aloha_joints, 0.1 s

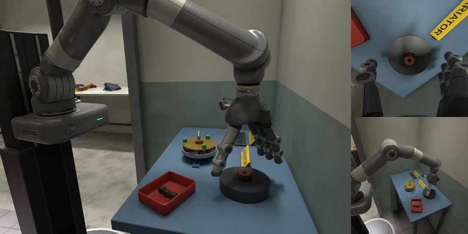R joints 6 46 15 76 -32 70 -59, 718 38 87, 0 0 -100, 64 77 0, 152, tips 0 -93 176, 30 91 178, 0 91 178, -30 91 178. Torso joints 764. Base. Camera 781 -529 361, -41 87 -26, 91 41 -4
[0.109, 0.805, 0.264, 1.328, -0.550, 1.216, -1.023, 1.00, 0.000, -0.093, 0.176, 0.030, 0.091, 0.178, 0.000, 0.091, 0.178, -0.030, 0.091, 0.178, 0.764, 0.000, 0.000, 0.000]

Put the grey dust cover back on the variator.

[0.105, 0.835, 0.260, 1.334, -0.544, 1.174, -1.002, 1.00, 0.000, -0.093, 0.176, 0.030, 0.090, 0.178, 0.000, 0.090, 0.177, -0.030, 0.090, 0.177, 0.764, 0.000, 0.000, 0.000]
